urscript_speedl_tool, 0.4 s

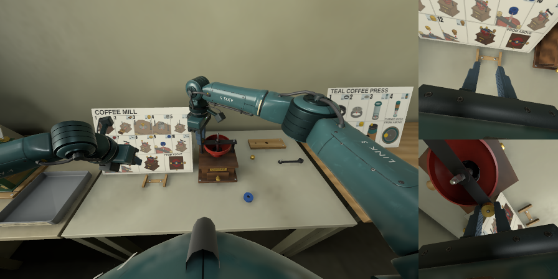R -33 374 427, 0 100 -1, -35 -1 -94, 22. L -259 367 306, 3 88 47, 100 -1 -6, 31. Base. Head -2 41. Camera 557, 0 66 75, 100 0 0

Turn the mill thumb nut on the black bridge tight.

speedl(in_tool([-0.001, 0.000, 0.000, 0.00, 0.00, 0.00]), a=5) # right
rq_move(168) # right
speedl(in_tool([0.000, 0.000, 0.000, 0.00, 0.00, 0.00]), a=5) # left
rq_move(184) # left
set_base([0.000, 0.000, 0.000])
set_head([0.00, 0.00])
